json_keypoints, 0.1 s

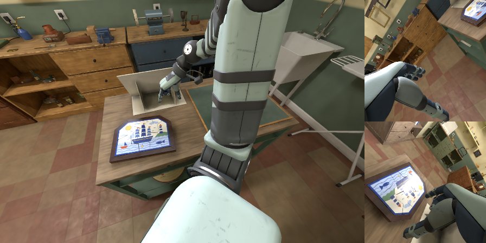R 368 -356 204, 1 0 -100, 65 76 0, 52, tips 13 -5 105, 12 83 105, 5 36 62, -8 33 56. L 423 376 275, 1 0 -100, -87 50 -1, 81, tips 13 10 103, 18 -89 104, 3 -90 105, -11 -90 102. Base. Head -55 53. Camera 94 -61 565, 35 -50 -80, -82 -58 0
{"right": {"points": [367.6, -356.3, 323.8, 345.1, -383.7, 203.6, 391.7, -328.8, 203.9], "thumb": [12.5, -4.7, 104.7], "index": [12.5, 83.4, 105.2], "middle": [5.3, 36.4, 62.2], "ring": [-8.0, 33.4, 55.6]}, "left": {"points": [422.3, 376.5, 394.8, 379.7, 401.5, 274.4, 466.9, 351.3, 275.2], "thumb": [12.6, 10.3, 103.3], "index": [17.7, -89.0, 104.3], "middle": [3.4, -89.5, 105.3], "ring": [-10.6, -90.1, 102.1]}, "base": [0.0, 0.0, 0.000], "head": [-0.958, 0.919]}

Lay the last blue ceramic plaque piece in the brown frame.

{"right": {"points": [366.5, -358.2, 324.2, 343.6, -385.9, 204.1, 390.2, -331.0, 204.2], "thumb": [12.6, -4.8, 104.6], "index": [12.5, 83.3, 105.3], "middle": [5.3, 36.6, 61.6], "ring": [-8.0, 33.4, 55.7]}, "left": {"points": [422.4, 377.0, 394.5, 379.8, 401.9, 274.1, 467.0, 351.8, 274.9]}, "base": [-0.1, -0.1, 0.000]}
